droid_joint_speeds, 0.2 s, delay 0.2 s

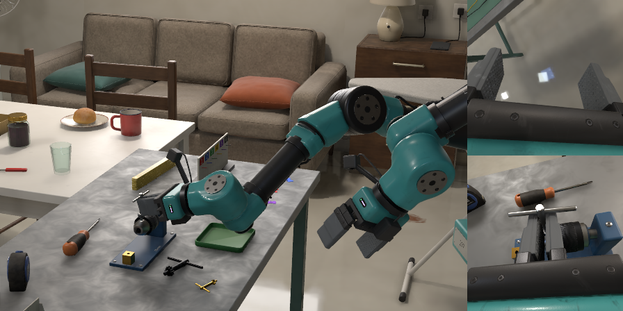R joints -17 72 62 -119 53 -58, 937 -11 116, 87 -39 -29, -41 -91 0, 7. L joints 7 12 115 0 18 102, 576 376 211, 57 -21 -79, -77 -47 -42, 94. Camera 859 1574 789, -7 -94 -33, -100 7 2

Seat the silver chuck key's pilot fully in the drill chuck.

[0.01, 0.03, -0.03, -0.01, 0.00, 0.00, 1.00, 0.00, 0.00, 0.00, 0.00, 0.00, 0.00, 0.00]
